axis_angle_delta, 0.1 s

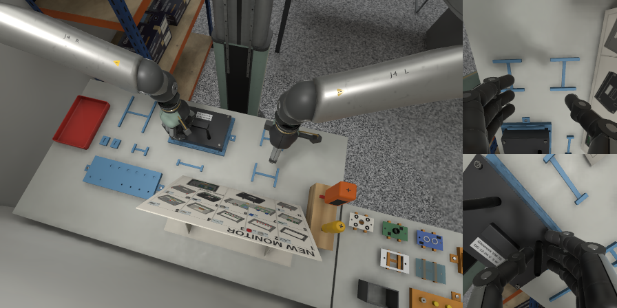R 324 -98 86, -1 1 -100, 79 -61 -1, 16, tips 0 -17 145, 23 16 146, 0 16 147, -23 16 147. L 330 226 130, -1 0 -100, 99 -11 -1, 69, tips 0 44 145, 23 -43 147, 0 -43 147, -23 -43 147. Base. Camera 621 170 789, -33 -11 -94, -26 96 -2

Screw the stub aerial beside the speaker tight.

right position: 0.0 -0.1 0.0; rotation: -0.09 0.02 1.00 2.2; gripper: 1.5; thumb: 0.0 0.0 0.0; index: 0.0 0.0 0.0; middle: 0.0 0.0 0.0; ring: 0.0 0.0 0.0
left position: 0.0 0.0 0.0; gripper: 6.9; thumb: 0.0 0.0 0.0
base: 0.0 0.0 0.0
